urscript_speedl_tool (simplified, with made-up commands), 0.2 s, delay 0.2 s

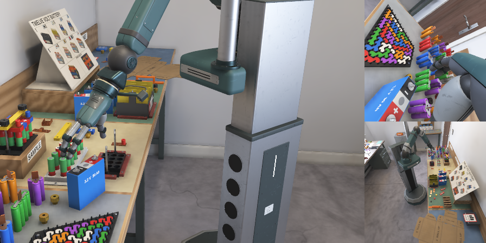R -226 459 952, -23 97 7, -42 -3 -91, 96, tips 15 -25 115, 21 119 116, 4 120 118. Base. Camera 1431, 1 37 93, 100 -4 0

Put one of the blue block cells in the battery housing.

speedl(in_tool([0.007, -0.004, 0.027, 0.00, 0.00, 0.00]), a=5)
rq_move(0)
set_thumb([0.000, 0.000, 0.000])
set_index([0.000, 0.000, 0.000])
set_middle([0.000, 0.000, 0.000])
set_base([0.000, 0.000, 0.00])
